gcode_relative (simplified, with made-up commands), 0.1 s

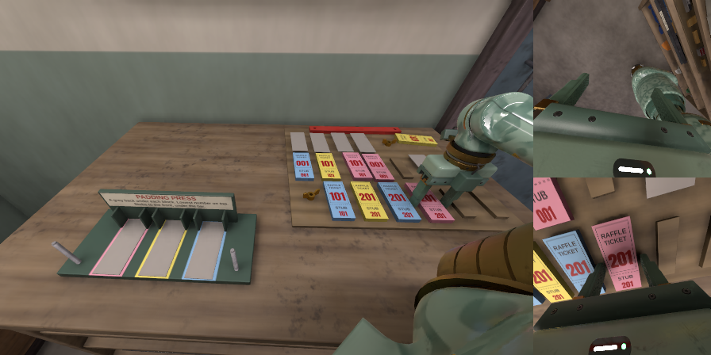R 224 -556 23, -1 0 -100, -62 -78 1, 62. L 320 403 58, 0 0 -100, 0 -100 0, 110. Base. Head -37 41. Camera 199 -50 385, 60 -45 -66, -60 -80 0

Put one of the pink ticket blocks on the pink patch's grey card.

T1 G91 G1 X0.2 Y-0.1 Z0.3 A0.0 B0.0 C0.0 S46.1
